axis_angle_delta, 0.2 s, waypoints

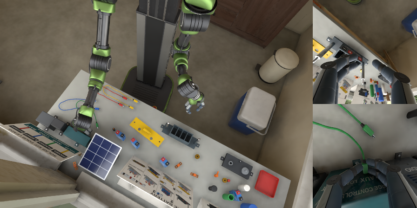R 652 -181 807, 10 16 -98, 15 97 17, 7, tips 0 -12 144, 12 11 146, -12 12 145. L 322 399 941, 21 16 -97, -49 87 3, 34, tips 0 26 146, 12 -25 147, -12 -25 147. Base. Camera 842 241 2175, -36 -5 -93, -33 94 8

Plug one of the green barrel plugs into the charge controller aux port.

right position: 0.4 0.0 0.0; gripper: 0.0; thumb: 0.0 1.9 -0.9; index: 0.0 -1.8 -0.8; middle: 0.0 -1.4 -0.6
left position: 0.0 0.0 0.0; gripper: 3.4; thumb: 0.0 0.0 0.0; index: 0.0 0.0 0.0; middle: 0.0 0.0 0.0
